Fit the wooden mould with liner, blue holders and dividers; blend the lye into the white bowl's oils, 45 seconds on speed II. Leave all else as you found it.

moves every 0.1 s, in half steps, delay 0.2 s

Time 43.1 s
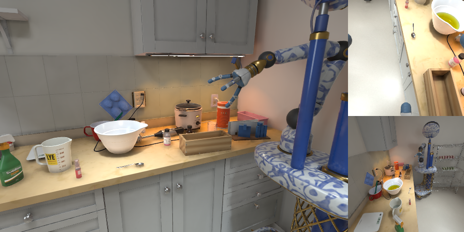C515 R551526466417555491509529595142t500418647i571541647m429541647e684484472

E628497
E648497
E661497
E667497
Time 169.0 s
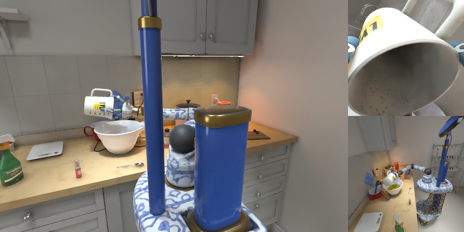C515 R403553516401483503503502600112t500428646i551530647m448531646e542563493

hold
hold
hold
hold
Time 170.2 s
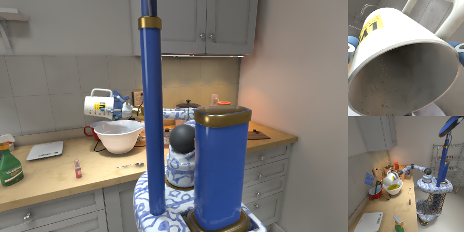C515 R403553516401483503503502600112t500428646i551530647m448531646e542563493

hold
hold
hold
hold
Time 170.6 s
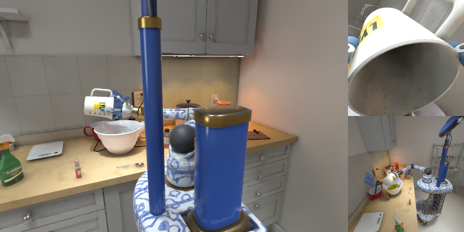C515 R403553516401483503503502600112t500428646i551530647m448531646e542563493

hold
hold
Rt500532500
hold
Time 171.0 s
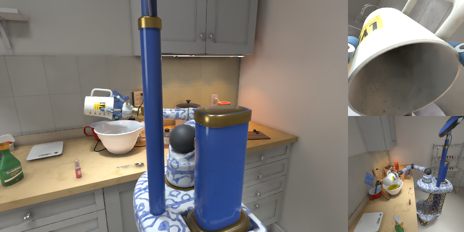C515 R403553516401483503503502600112t500428646i551530647m448531646e542563493

hold
hold
hold
hold
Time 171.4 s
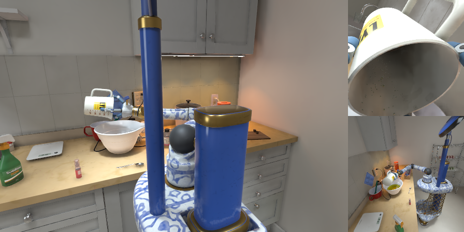C515 R403553516401483503503502600112t500428646i551530647m448531646e542563493

hold
hold
R495498497503500488500
R487498493507500477500
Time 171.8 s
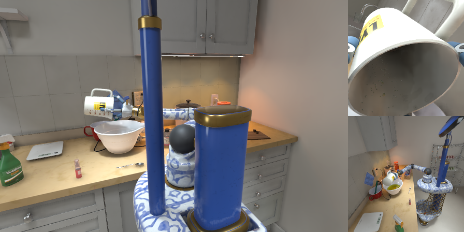C515 R403553516401483503503502600112t500428646i551530647m448531646e542563493

R482500490511500470500
R479500491512500466500
R478498491512500464500
R478494491512500464500
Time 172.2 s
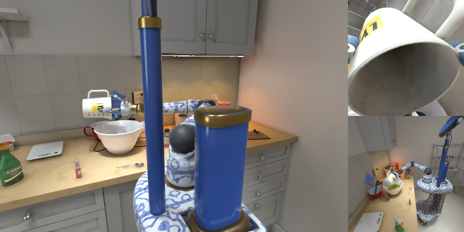C515 R400553515400501502502496600112t500428646i551530647m448531646e538539491

R479490491512500464500
R481488492513500462500
R481488492513500462500
R481488492512500464500
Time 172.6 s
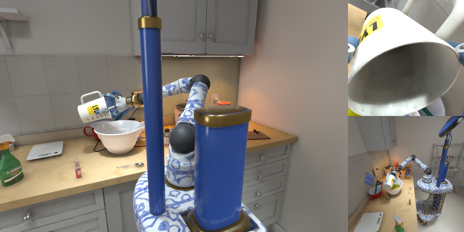C515 R395553513404528503499486599112t500428646i551530647m448531646e523507477

R485484494512502464500
R489482495512502464500
R495480497513500462500
R500478500513500462500
